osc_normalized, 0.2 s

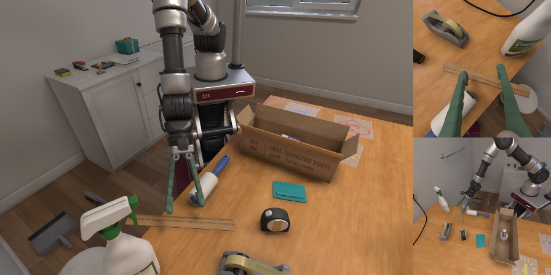R 680 -215 79, 62 -7 -78, 17 -96 22, 72. Camera 1033 -213 562, -78 14 -60, 20 98 -4

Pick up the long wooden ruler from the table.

[-0.119, -0.167, 0.024, -0.225, -0.166, 0.249, -0.30]
